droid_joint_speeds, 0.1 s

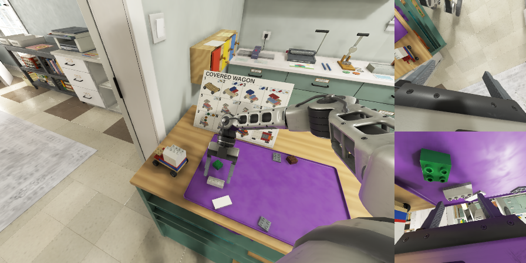R joints 68 47 -102 72 -56 78 57, 377 -232 45, -47 47 -75, -70 -71 0, 77. L joints 132 63 -102 109 -63 108 -132, 359 291 422, 0 0 -100, 0 100 0, 110. Torso joints 460. Base. Head -24 42. Camera 116 -34 559, 68 -30 -67, -41 -91 0

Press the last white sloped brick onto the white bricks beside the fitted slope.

[0.29, 0.24, -0.18, 0.75, -0.66, -0.47, 0.66, 0.30, 0.00, 0.00, 0.00, 0.00, 0.00, 0.00, 0.00, 0.00, 0.000, 0.000, 0.000, 0.00, 0.00, 0.00]
